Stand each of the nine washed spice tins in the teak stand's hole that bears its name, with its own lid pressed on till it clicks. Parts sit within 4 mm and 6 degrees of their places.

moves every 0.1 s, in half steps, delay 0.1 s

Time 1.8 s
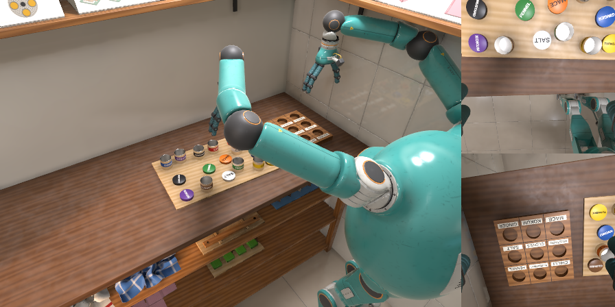C540 R587651533500600500410500455126t500425646i512574647m488574647e658606511 L500658477500600499590500544126t500575645i512426647m488426647e506611403

hold
B501501501
B502505505
B504511509
B507516514
B510520518
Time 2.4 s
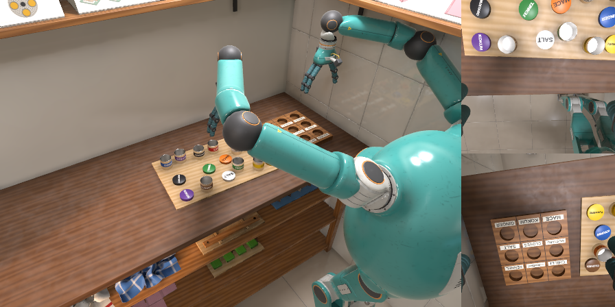C540 R584651532500600500411500454126t500425646i512574647m488574647e654606511 L498658475500600499589501545126t500575645i512426647m488426647e504611401

B511524522
B512528525
B513532528
B514534529
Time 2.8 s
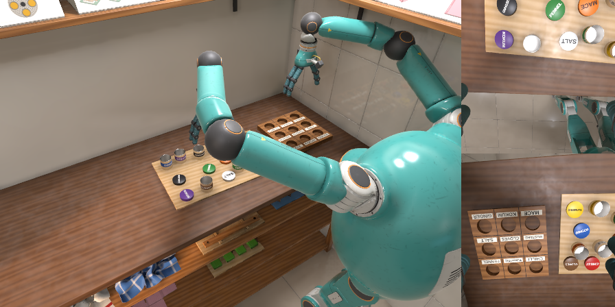C540 R565652528500600500414500449126t500425646i512574647m488574647e636606512 L482658465500600499586500551126t500575645i512426647m488426647e493611392

B515535531
B516536532
B516537533
B515536532
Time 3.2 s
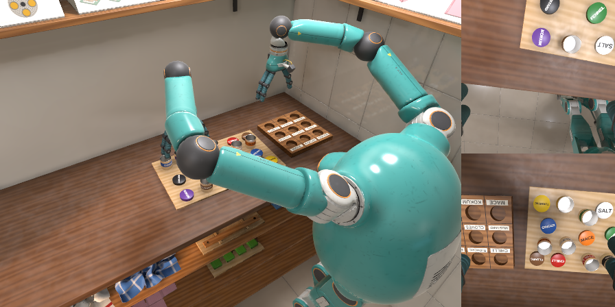C540 R537651520500600500420500441126t500425646i512574647m488574647e610606510 L461658449500600499581500559126t500575645i512426647m488426647e479611378

B515534530
B514532528
B513530526
B511526523
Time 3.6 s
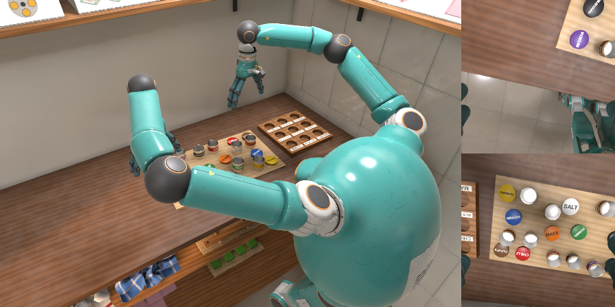C540 R511651509500600500426500433126t500425646i512574647m488574647e585605507 L442658431500600499575500566126t500575645i512426647m488426647e467611362

B509522520
B508517516
B506513512
B504508507
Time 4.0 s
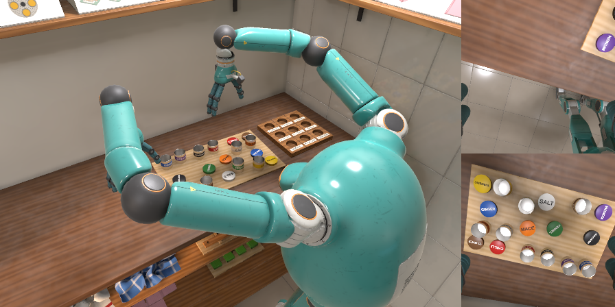C540 R494651500500600501430500429126t500425646i512574647m488574647e568606503 L430658418501600499571500571126t500575645i512426647m488426647e459611351

hold
hold
hold
hold
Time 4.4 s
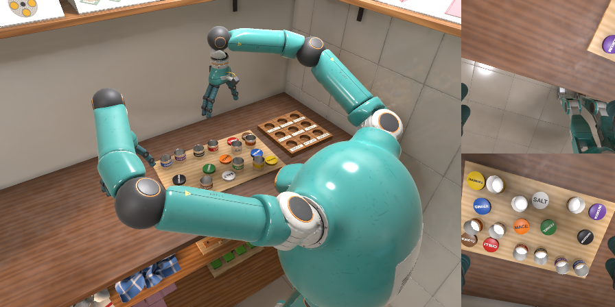C540 R491651499500600500431500428126t500425646i512574647m488574647e565606502 L428658416501600499570500572126t500575645i512426647m488426647e458611349

hold
hold
hold
hold
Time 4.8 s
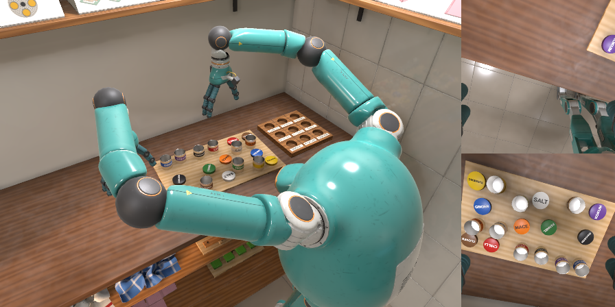C540 R491651499500600500431500428126t500425646i512574647m488574647e565606502 L428658416501600499570500572126t500575645i512426647m488426647e458611349

R487504504500498500500t500505500i500495500m500495500
R471512505500494500500t500512500i500488500m500488500
R462532508500486500500
R460550508500480500500t500510499i500490499m500490499
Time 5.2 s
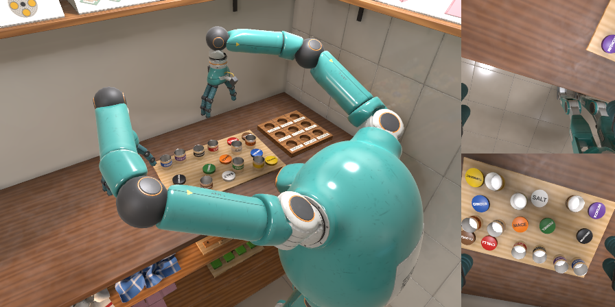C540 R488653499500600500432500427121t500430646i512568647m488568647e562607500 L428658416500600499570500572126t500575645i512426647m488426647e458611349

R462572508500478500500t500507499i500489499m500489499
R466584509500476500500t500506500i500489500m500489500
R473592506500476500500t500506500i500488500m500488500
R479594505500478502500t500506500i500487500m500487500
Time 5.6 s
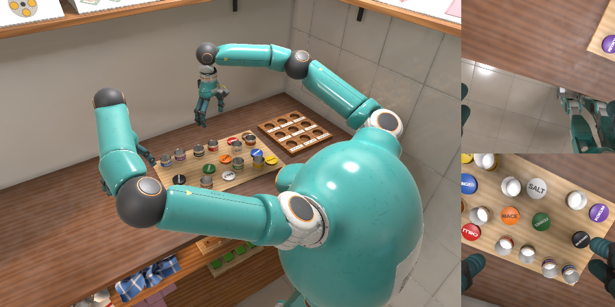C540 R480668501500600500446500416096t500441645i512554646m488554646e554617498 L428658416500600499570500572126t500575645i512426647m488426647e458611349

R483594503500478502500t500507500i500495500m500495500
R487596504500476500500t500508500i500495500m500495500
R489598502500476500500t500509500i500497500m500497500
R491596503502478500500t500506500i500499500m500499500
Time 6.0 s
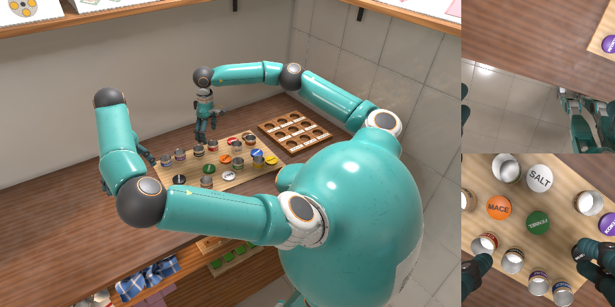C540 R476689502500600500461500408079t500449645i512545647m488545647e550628500 L428658416500600499570500572126t500575645i512426647m488426647e458611349

R494582501502478502500t500505500i500492500m500492500
R496570499500476502500t500499500i500499500m500499500
R500550502500480500500t500503500i500499500m500499500
R500536502500486500500
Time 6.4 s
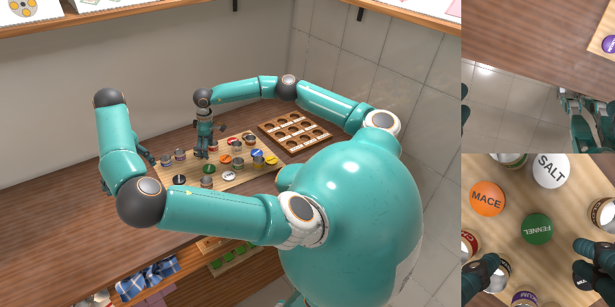C540 R474707502500600500479500402067t500455646i512540647m488540647e549638500 L428658416500600499570500572126t500575645i512426647m488426647e458611349

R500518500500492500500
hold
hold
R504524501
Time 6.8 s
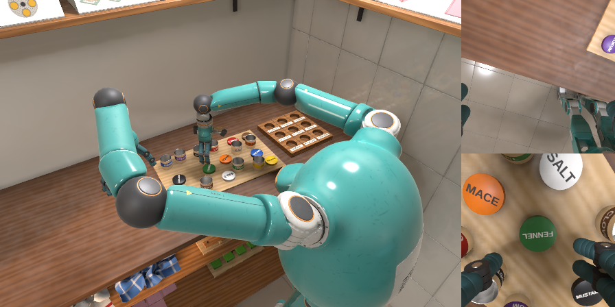C540 R475712502500600500485500401067t500457645i512541647m488541647e548641500 L428658416500600499570500572126t500575645i512426647m488426647e458611349

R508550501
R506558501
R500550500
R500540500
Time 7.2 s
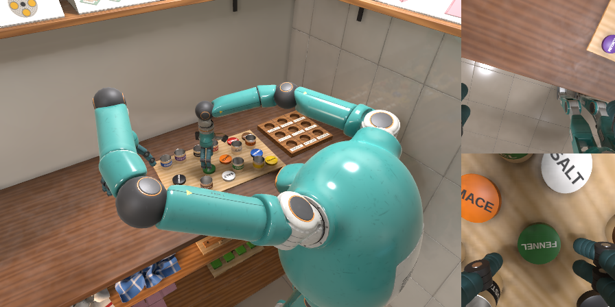C540 R476721502500600500485500401066t500457645i512541647m488541647e549645501 L428658416501600499570500572126t500575645i512426647m488426647e458611349

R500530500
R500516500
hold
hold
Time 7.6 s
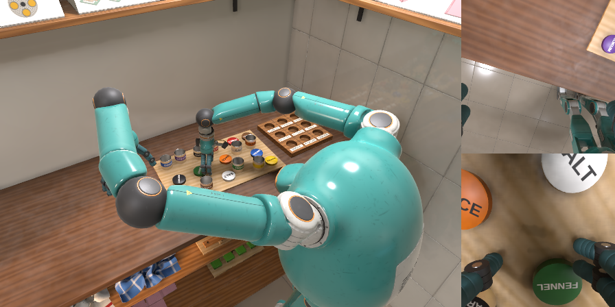C540 R476727502500600500485500401066t500457645i512541647m488541647e548649500 L428658416500600499570500572126t500575645i512426647m488426647e458611349

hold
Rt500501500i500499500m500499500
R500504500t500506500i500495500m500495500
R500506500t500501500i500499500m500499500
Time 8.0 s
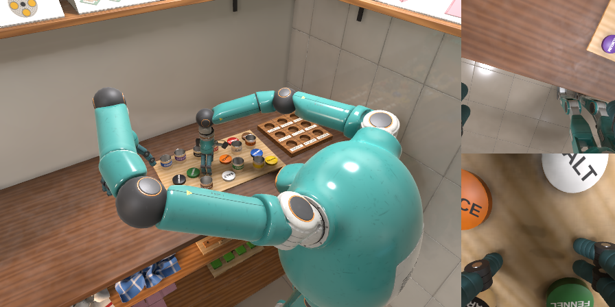C540 R476727502500600500485500401066t500457645i512541647m488541647e548649500 L428658416500600499570500572126t500575645i512426647m488426647e458611349

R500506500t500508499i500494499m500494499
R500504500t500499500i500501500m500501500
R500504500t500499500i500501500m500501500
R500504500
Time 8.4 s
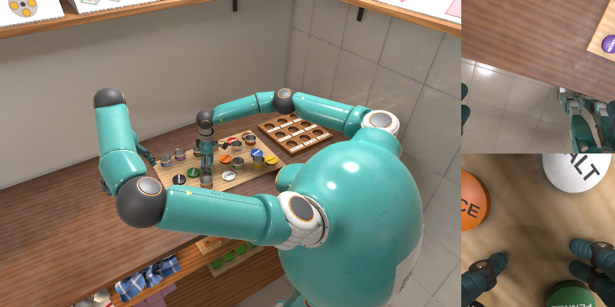C540 R476728502500600500485500401057t500463645i512537646m488537646e548650500 L428658416500600499570500572126t500575645i512426647m488426647e458611349

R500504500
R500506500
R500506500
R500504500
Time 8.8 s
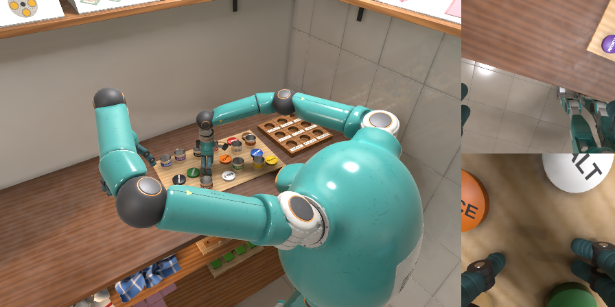C540 R476730502500600500485500401062t500460645i512539646m488539646e548651500 L428658416500600499570500572126t500575645i512426647m488426647e458611349

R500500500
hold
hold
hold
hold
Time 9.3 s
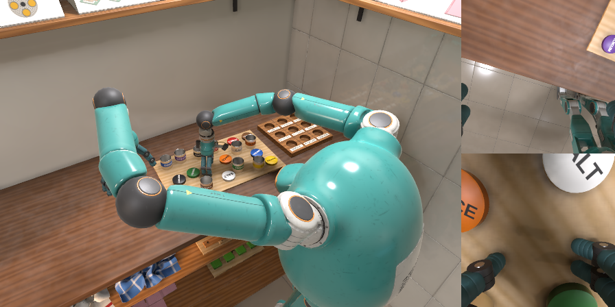C540 R476730502500600500485500401062t500460645i512539646m488539646e548651500 L428658416501600499570500572126t500575645i512426647m488426647e458611349

Rm500500501
R500490500t500497500i500502500m500503501
R500468500
R500452500t500498500i500502500m500502500
R500448500
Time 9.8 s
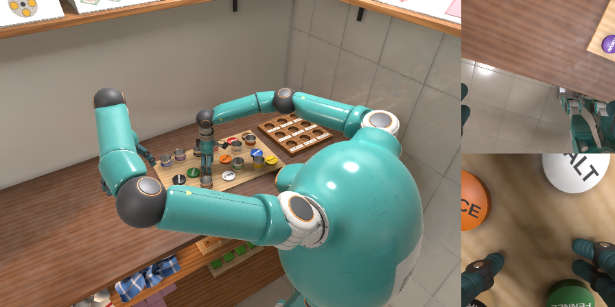C540 R476726502500600500485500401065t500458645i512540646m488541647e548649500 L428658416501600499570500572126t500575645i512426647m488426647e458611349

R500450500
R500448500
R500458498
R500480500
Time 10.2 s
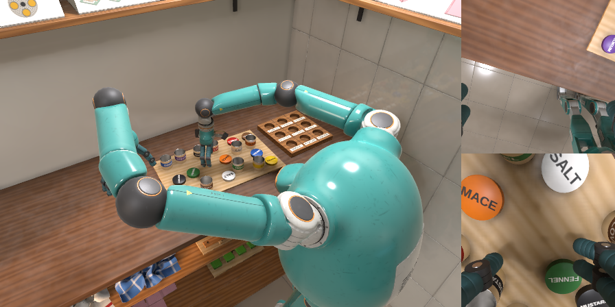C540 R476715502500600500485500401066t500458645i512541646m488542647e549642501 L428658416500600499570500572126t500575645i512426647m488426647e458611349

R502496500
R500500500
hold
hold
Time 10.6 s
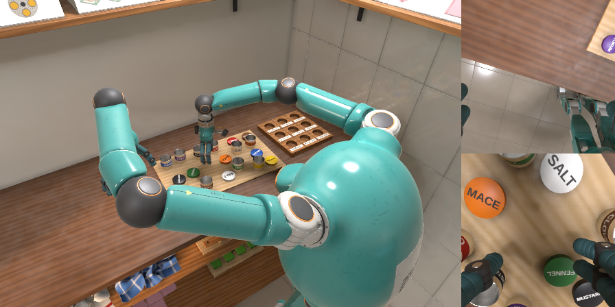C540 R476712502500600500485500401066t500458645i512541646m488542647e549641502 L428658416501600499570500572126t500575645i512426647m488426647e458611349

R500494500500496500500
R500490500500492500500
R495490493500482500500
R490496484500472500500
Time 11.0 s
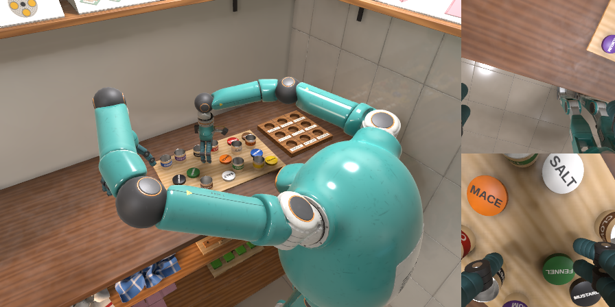C540 R476711502500600500490500401066t500458645i512541646m488542647e549640502 L428658416500600499570500572126t500575645i512426647m488426647e458611349

R489500480500468500500
R489504480500470500500
R490506484500474500500
R495506491500480500500
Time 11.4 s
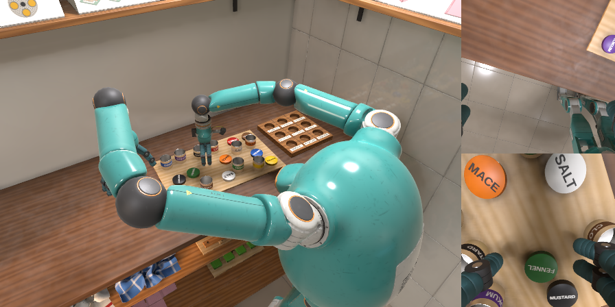C540 R473711498500600500513500401066t500458645i512541646m488542647e547641499 L428658416500600499570500572126t500575645i512426647m488426647e458611349

R499504496500490500500
hold
hold
hold
B505505500
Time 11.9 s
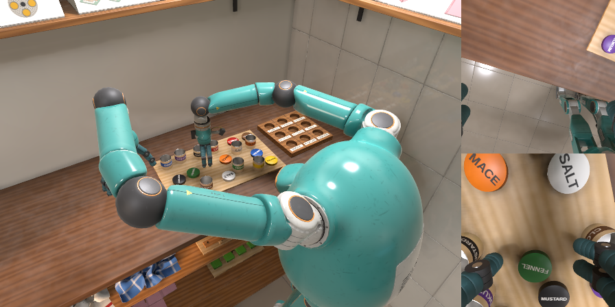C540 R473712497500600500520500402066t500458645i512541646m488542647e547641498 L428658416500600499570500572126t500575645i512426647m488426647e458611349

B513513500
B520520500
B521521501
B517517501
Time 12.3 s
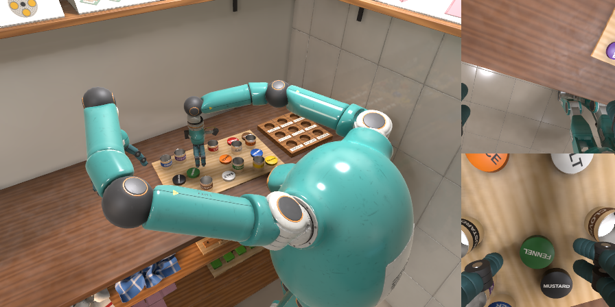C540 R464712497500600500520500402066t500458645i512541646m488542647e540641498 L419658416500600499570500572126t500575645i512426647m488426647e451611349

B508508500
hold
hold
hold
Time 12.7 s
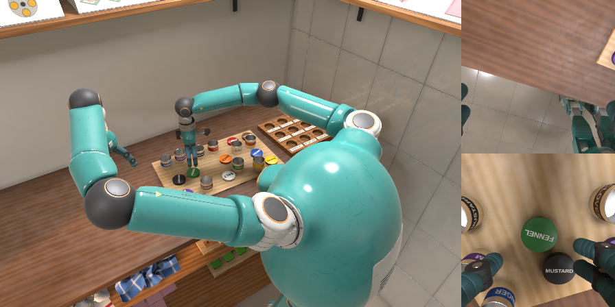C540 R459711497500600500520500402066t500458645i512541646m488542647e533641498 L415658416500600499570500572126t500575645i512426647m488426647e444611349

hold
hold
hold
hold
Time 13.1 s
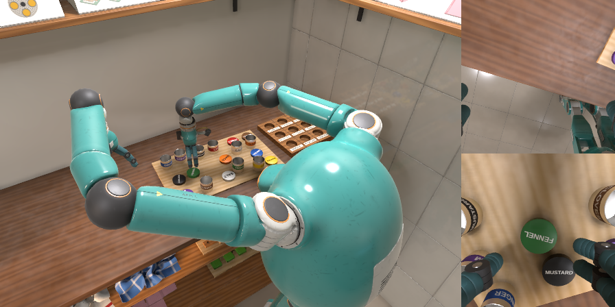C540 R459712497500600500520500402066t500458645i512541646m488542647e533641498 L414658416501600499570500572126t500575645i512426647m488426647e445611349

hold
hold
R498528500
R498552500
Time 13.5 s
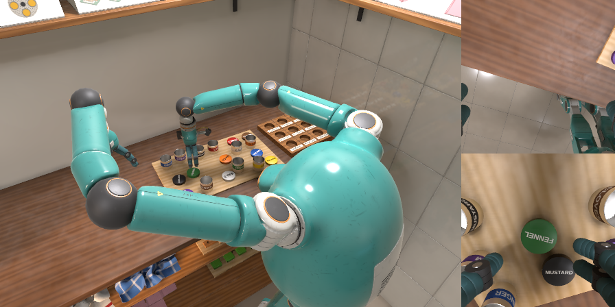C540 R459712497500600500520500402066t500458645i512541646m488542647e533641498 L415658416500600499570500572126t500575645i512426647m488426647e445611349

R500560500
R500550502
R500540500
R500530500
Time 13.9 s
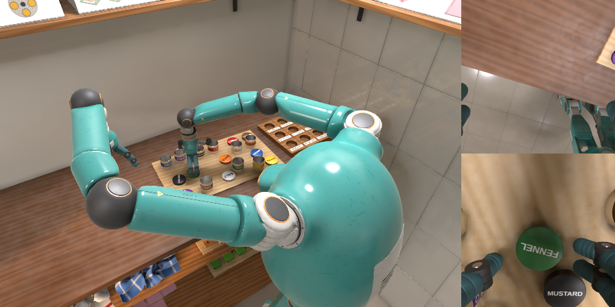C540 R459724497500600500520500402066t500458645i512541646m488542647e532648497 L415658416500600499570500572126t500575645i512426647m488426647e445611349

R500516500
R500506500
hold
hold
Rt500502500i500498500m500497499 L500500500
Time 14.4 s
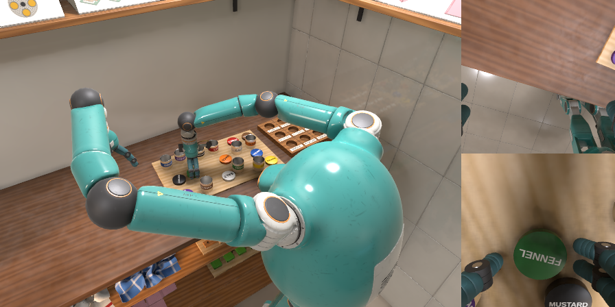C540 R459727497500600500520500402066t500458645i512541646m488542647e532651496 L415658416500600499570500572126t500575645i512426647m488426647e445611349

R500502500t500505500i500496500
R500506500t500502500i500498500m500498500
R500506500t500506500i500495500m500496500
R500504500t500499500i500501500m500500501
R500504500i500501500
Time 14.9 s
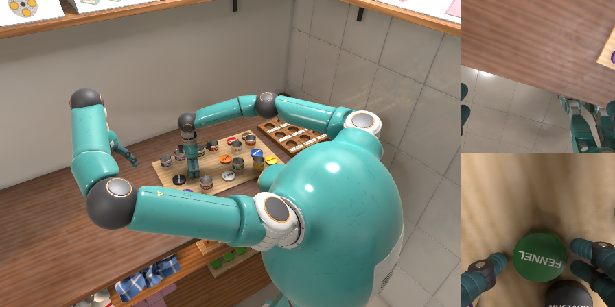C540 R459728497500600500520500402058t500462645i512537646m488538647e532651496 L415658416501600499570500572126t500575645i512426647m488426647e445611349

R500506500m500501500
R500504500
R500504500
R500504500
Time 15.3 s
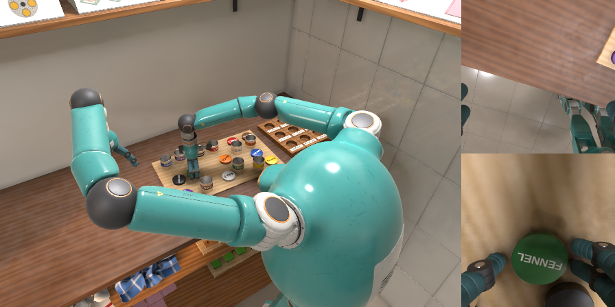C540 R459729497500600500520500402061t500460645i512539646m488539647e532652496 L415658416500600499570500572126t500575645i512426647m488426647e445611349

R500504500
R500500500
hold
Rm500501500
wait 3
Rt500504500i500496500m500496500
Rt500512500i500488500m500488500
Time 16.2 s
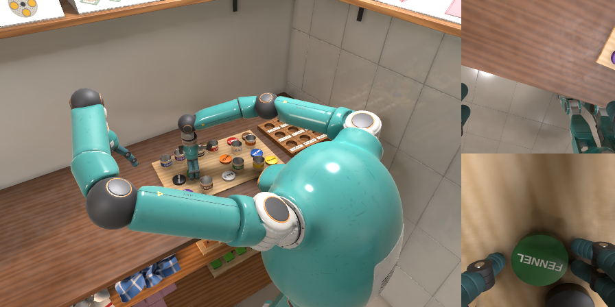C540 R459730497500600500520500402062t500460645i512539646m488539646e532652496 L415658416500600499570500572126t500575645i512426647m488426647e445611349

Rt500506500i500496500m500495500
Rt500514497i500489498m500489498
Rt500521494i500485497m500484497
Rt500522493i500483496m500482496
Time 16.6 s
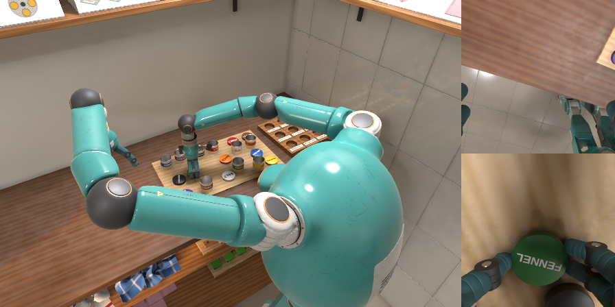C540 R459729497500600500520500402047t500468645i512531646m488533646e532652496 L415658416500600499570500572126t500575645i512426647m488426647e445611349

R500498500t500523493i500482496m500480495
R502484500
R504468501
R516452503
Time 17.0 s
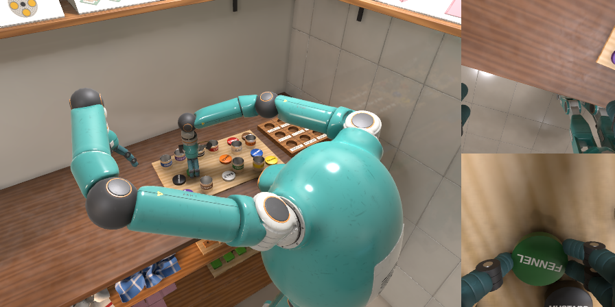C540 R460727497500600500520500402045t500469645i512530646m488532646e532651496 L415658416501600499570500572126t500575645i512426647m488426647e445611349

R534444503
R557442509
R577450510
R591462512
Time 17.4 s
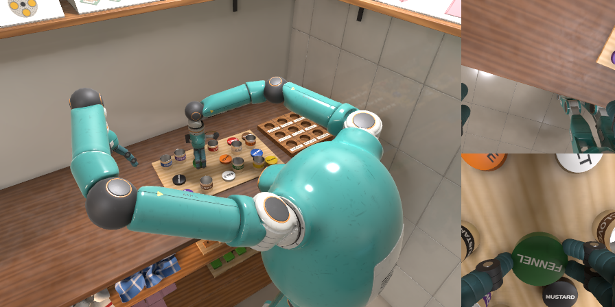C540 R469715498500600500520501402045t500469645i512530646m488532646e540641505 L415658416501600499570500572126t500575645i512426647m488426647e445611349

R595478511
R599492512
R599500514
R587504512
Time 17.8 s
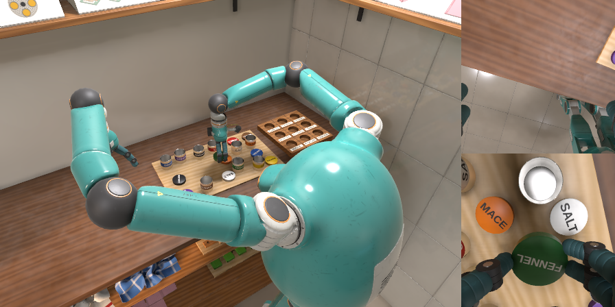C540 R490711501500600500520500402045t500469645i512530646m488532646e558633518 L415658416501600499570500572126t500575645i512426647m488426647e445611349

R573504510
R552506506
R534506503
R518504503
